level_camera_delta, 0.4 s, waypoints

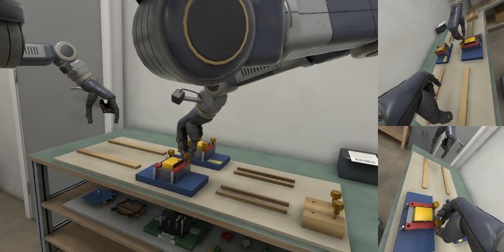R 7 234 667, 1 100 -2, -53 2 85, 10, tips 14 32 124, 24 57 126, 5 56 125, -10 43 56, -22 42 51. L -283 184 821, 0 100 0, -98 0 -21, 46, tips 15 -5 125, 15 -88 126, 7 -43 74, -10 -40 66, -22 -39 60. Base. Camera 329, 1 23 97, 100 -4 0

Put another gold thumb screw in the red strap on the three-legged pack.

R499501500501549499490t503523492i497487494m500492496r500500500l500500500 L500500500500500500499t500500500i500500500m500500499r500500499l500500500
